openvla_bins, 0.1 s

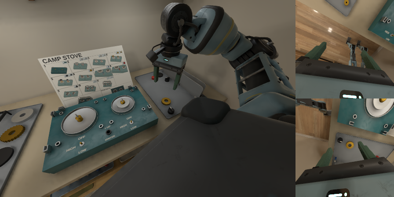R 75 -67 417, 0 71 71, -82 -41 41, 80. L -429 221 107, 0 70 72, 76 -46 45, 110. Base. Head -41 46. Camera 474, 0 -70 -72

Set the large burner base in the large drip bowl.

128 128 128 128 128 128 185 128 128 128 128 128 128 255 130 141 117 128 128
